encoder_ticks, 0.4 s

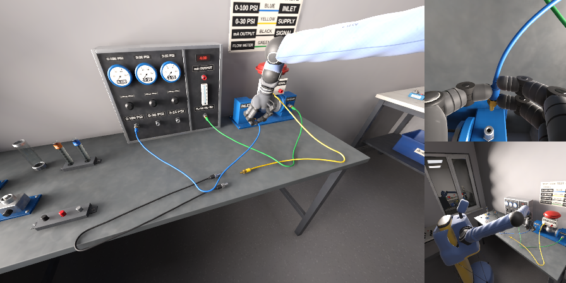R joints 123 37 -125 94 -66 17 42, 881 -281 98, 19 4 -98, -24 97 -1, 6, tips 0 -16 159, 15 11 159, -15 13 161. Torso joints 556. Base. Head -3 36. Camera 143 -11 523, 81 -4 -59, -5 -100 0
3446,2472,629,3122,1299,2236,2522,6,0,-16,159,15,11,159,-15,13,161,556,0,0,2048,2015,2458

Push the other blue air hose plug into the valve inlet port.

3415,2437,626,3038,1319,2256,2418,0,0,6,144,15,-4,150,-15,-7,149,556,0,0,2047,2017,2458
